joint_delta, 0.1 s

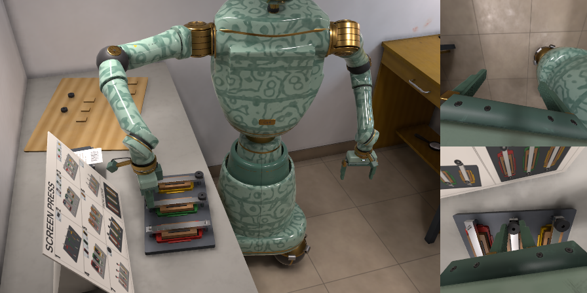R joints 111 54 -121 85 122 -81 124, 541 -379 860, 0 1 -100, -96 -29 -1, 25. L joints -41 27 5 97 43 -55 13, 83 406 527, 1 0 -100, 0 -100 0, 110. Torso joints 267. Base. Camera 1432 -195 1744, -79 2 -61, 2 100 0

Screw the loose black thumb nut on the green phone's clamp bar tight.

R530488447500513532730510 L502499499497499501499500 T501
